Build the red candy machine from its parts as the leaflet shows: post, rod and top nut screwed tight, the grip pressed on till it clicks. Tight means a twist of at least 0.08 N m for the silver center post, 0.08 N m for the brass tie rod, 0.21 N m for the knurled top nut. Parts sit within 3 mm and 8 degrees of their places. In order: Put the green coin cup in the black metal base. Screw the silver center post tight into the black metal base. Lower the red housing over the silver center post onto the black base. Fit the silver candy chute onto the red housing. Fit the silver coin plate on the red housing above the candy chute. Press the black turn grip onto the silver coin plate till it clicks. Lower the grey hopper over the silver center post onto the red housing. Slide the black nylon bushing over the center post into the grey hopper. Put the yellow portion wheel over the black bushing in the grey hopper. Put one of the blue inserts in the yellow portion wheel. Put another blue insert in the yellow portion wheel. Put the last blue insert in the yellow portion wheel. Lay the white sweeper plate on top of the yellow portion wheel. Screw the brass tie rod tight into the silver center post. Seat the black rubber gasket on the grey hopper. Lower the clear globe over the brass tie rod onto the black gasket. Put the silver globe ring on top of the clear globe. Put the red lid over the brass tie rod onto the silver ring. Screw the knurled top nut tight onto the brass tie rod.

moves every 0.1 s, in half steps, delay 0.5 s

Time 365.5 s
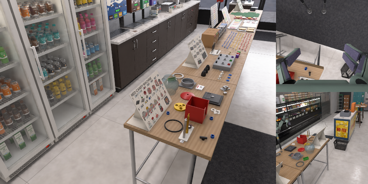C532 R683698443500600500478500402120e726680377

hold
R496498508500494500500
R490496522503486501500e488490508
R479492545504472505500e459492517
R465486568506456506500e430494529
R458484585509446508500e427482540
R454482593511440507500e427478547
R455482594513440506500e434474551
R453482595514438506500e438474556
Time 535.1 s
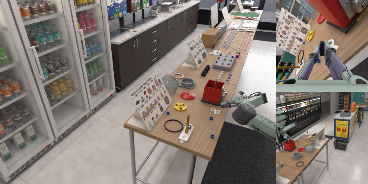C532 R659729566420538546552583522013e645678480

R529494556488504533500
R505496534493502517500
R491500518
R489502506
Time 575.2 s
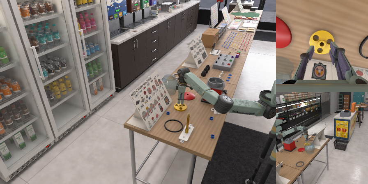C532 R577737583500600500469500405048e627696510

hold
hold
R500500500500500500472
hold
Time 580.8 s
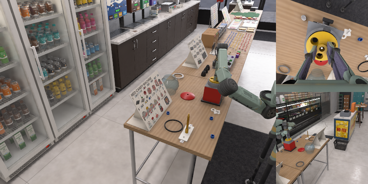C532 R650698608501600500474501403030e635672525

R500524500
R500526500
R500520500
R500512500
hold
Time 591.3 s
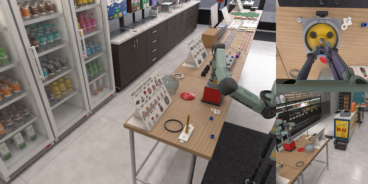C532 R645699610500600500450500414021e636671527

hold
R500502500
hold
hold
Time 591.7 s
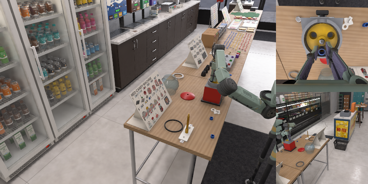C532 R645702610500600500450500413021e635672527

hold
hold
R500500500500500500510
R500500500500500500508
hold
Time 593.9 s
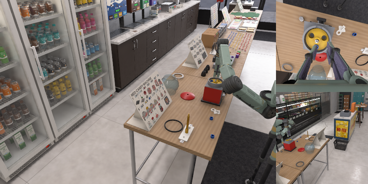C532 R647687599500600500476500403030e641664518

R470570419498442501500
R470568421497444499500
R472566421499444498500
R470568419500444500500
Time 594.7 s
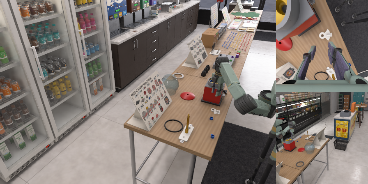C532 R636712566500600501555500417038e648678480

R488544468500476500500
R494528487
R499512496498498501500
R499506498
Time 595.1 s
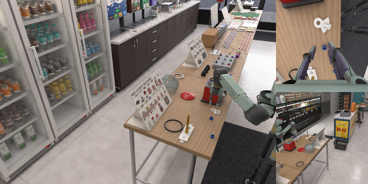C532 R631726550500600500583500444038e659683466

hold
hold
hold
R501506502
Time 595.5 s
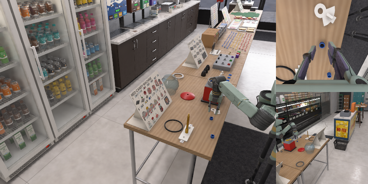C532 R629733545500600500588500453038e661686462

R501516502
R501530502502500499500
R501540502
R503540501
R503536501
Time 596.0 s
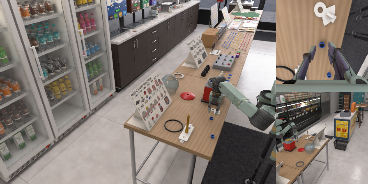C532 R629734545500600500588500453038e661686462

R500522500
R500512500
hold
R500502500
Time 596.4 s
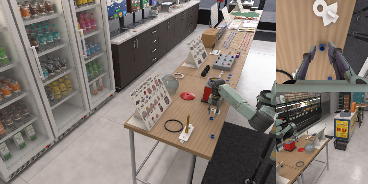C532 R629742546500600501588500453038e660689461

R500500500500500500473
hold
hold
hold
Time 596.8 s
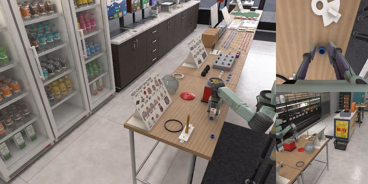C532 R629744546500600501588500453038e660691461

hold
hold
hold
hold
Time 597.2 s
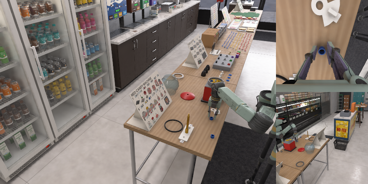C532 R629744546500600500588500453022e660691461

hold
hold
R500492500
R501482502
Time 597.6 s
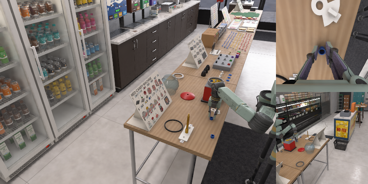C532 R629744546500600500588500453022e660691461

R504464511
R507446523
R510432539
R515422554
R520420561500498500500e469460554
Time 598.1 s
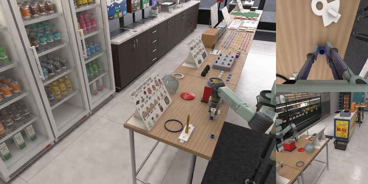C532 R630742546500600501588500453022e660690461

R521418565e461472561
R521418565500494500500e468462565
R521418565500488500500e471462566
R521418565500480500500e472464570
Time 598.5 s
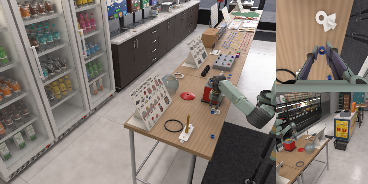C532 R632729553500600500588500453022e657682468

R521418565500476500500e472470576
R521420565500474500500e477470577
R522424567500474500500e474476582
R525438572500474500500e486470580
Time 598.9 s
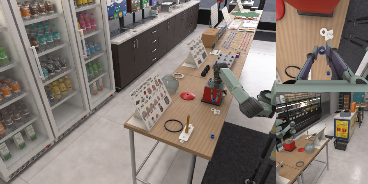C532 R637709569500600500591500459022e650674481

R529460577500472500500e490472581
R534490579500472500500e487486578
R538514578502476499500e480502574
R530534562502482499500e474520557
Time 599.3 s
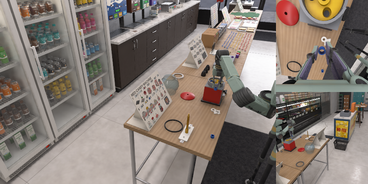C532 R640695581500600500597500474022e645668497

R519542540503488501500e472530538
R509536520e478528518
R502524506500498500500
R500510500
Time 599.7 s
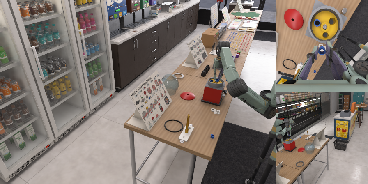C532 R647691597500600499600500493022e642664514

hold
hold
hold
hold
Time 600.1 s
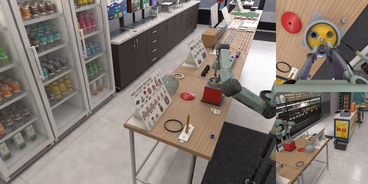C532 R650698602500600500600500499022e638669519

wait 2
R500504500
R500508500
R500512500
R500514500
R500514500
R500510500
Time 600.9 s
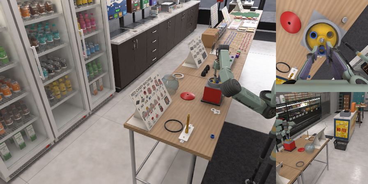C532 R650699603500600500600500499022e637669519

R500508500
hold
hold
R500502500
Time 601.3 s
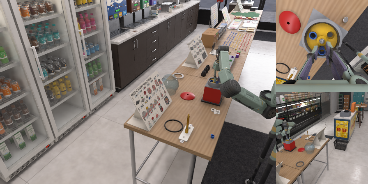C532 R650701602500600500600500499022e637670519

hold
hold
hold
R500500500500500500510
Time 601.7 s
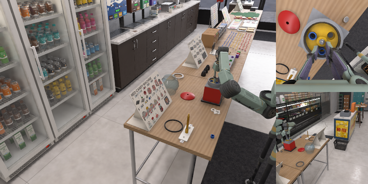C532 R650702603500600500600500499022e637671518

R500500500500500500508
hold
hold
hold
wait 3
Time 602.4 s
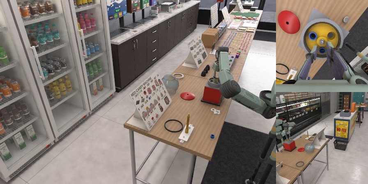C532 R650702603500600500600500499030e636671518

R500490500
R499480496
R494468483
R489462466500500500508
R482468438
R475484418
R470504407
R466518402499502498500
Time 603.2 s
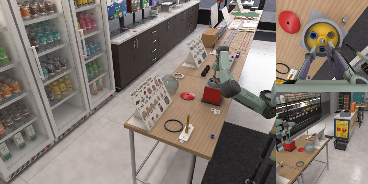C532 R650700602500600500600500499030e637670518

R464532400497506499500e514540407
R465538404498508501500e531528402
R465540404498510501500e549516398
R465540404500510500500e559512403
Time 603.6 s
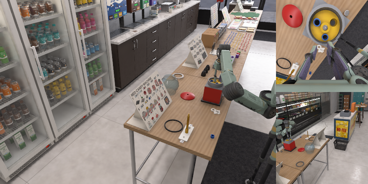C532 R645695586500600500600500499030e639673504

R462542403500510500500e563516408
R465540406500508500500e567514420
R465540406498508501500e571508427
R465538404498510501500e566514437
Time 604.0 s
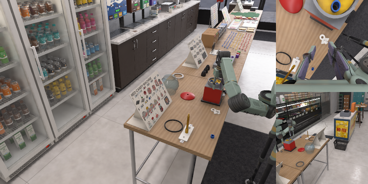C532 R639701568500600500600500494038e645680484

R465538406500510500500e566516443
R467540405500508500500e564518450
R468538401498508501500e567510455
R471538402498506501500e563512461
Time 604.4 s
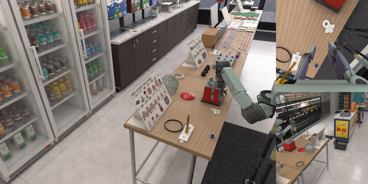C532 R631710547500600501599500487038e659683465

R471538402498504501500e556518465
R472538406e557506473
R476540419e550506478
R481542435e532514483
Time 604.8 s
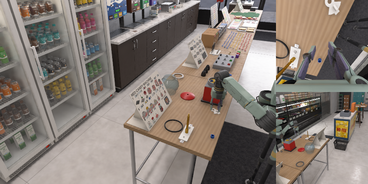C532 R623719524500600501598500480038e673686454

R490534461e515522487
R494524483e506516492
R499512496e501506497
R500504500500500500500
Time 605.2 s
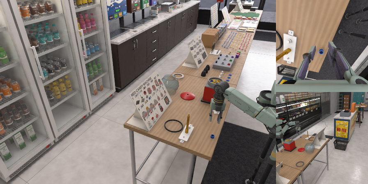C532 R618728505500600500598500478038e684689448

hold
hold
hold
R499508503
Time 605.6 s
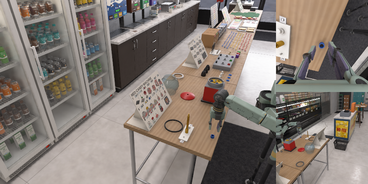C532 R616733499500600500598500478038e686692446

R499518503
R498532501
R500540500
R500540500
R500534500
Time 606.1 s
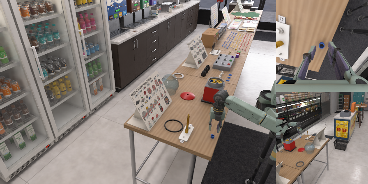C532 R616734500500600500598500478038e686692446

R500524500
R500514500
hold
hold
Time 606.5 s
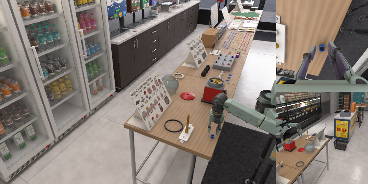C532 R616742500500600500598500478038e686696445

R500500500500500500473
hold
hold
hold
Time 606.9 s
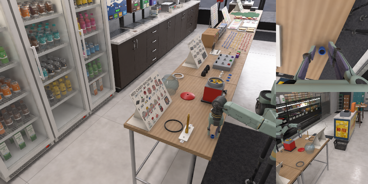C532 R616745500500600500598500478038e686698445

hold
hold
hold
hold
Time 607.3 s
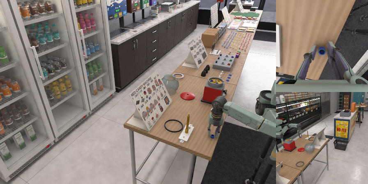C532 R616745500500600500598500478027e686698445

hold
hold
R500492500
R501484502500498500500
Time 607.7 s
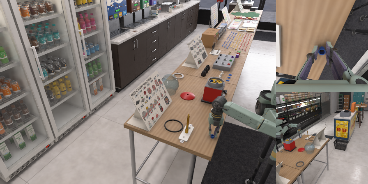C532 R616745500500600500598500478022e686698445

R505476509500490500500
R509474520500478500500
R518470543500464500500
R525464563500454500500
R530454581500448500500
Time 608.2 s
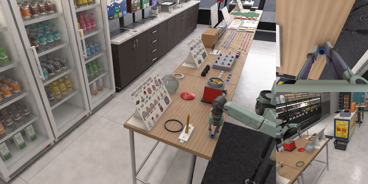C532 R616743500500600500598500479022e686697445

R531446589502446499500e473446532
R532444593502448499500e462462533
R532444593502448499500e446482534
R532444593502448499500e432496537
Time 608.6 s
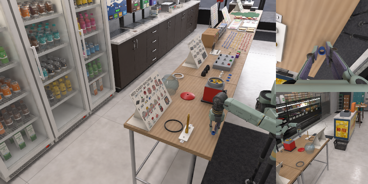C532 R619737508500600500600500502022e685690448

R531444589502448499500e426500543
R532444593502446499500e420498553
R531446591499446498500e423492561
R531444591499448498500e424488571
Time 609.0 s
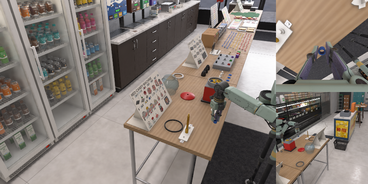C532 R626725527500600500592501540022e677681455

R531444591500446500500e440472576
R532444593500446500500e449466582
R532442593502446499500e464456583
R531444589502448499500e475454584
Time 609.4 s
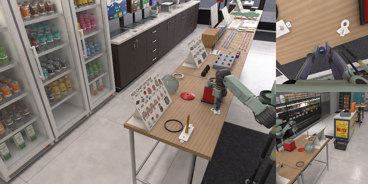C532 R633713546500600500570500571022e661680465

R531444589502446499500e472462589
R531446591500446500500e465476600
R532448593500446500500e472474603
R531464591501448502500e479482599
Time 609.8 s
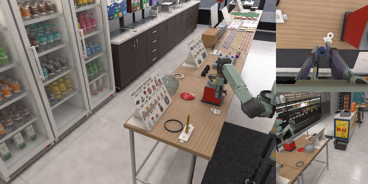C532 R639701566500600500538500593022e650672483

R535480594503446501500e478492602
R532510593502448499500e479504591
R530534585502452499500e483508577
R523548566503460501500e476526562
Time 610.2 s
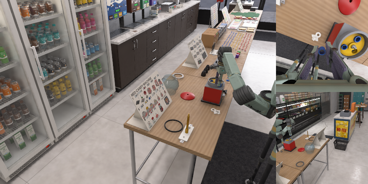C532 R646689585500600499500501600022e644665503

R516552543503472501500e475532540
R507542521502486499500e484524516
R500526506
R500512500
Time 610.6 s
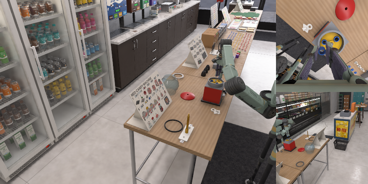C532 R652688602500600499467501595022e640664522

hold
hold
hold
hold
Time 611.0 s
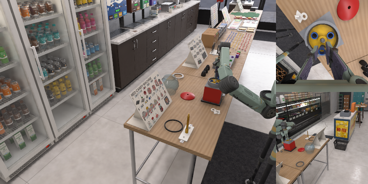C532 R655698610500600500452500587022e637669528

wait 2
R500504500
R501508502
R501510502
R501512502
R501512502
R501512502
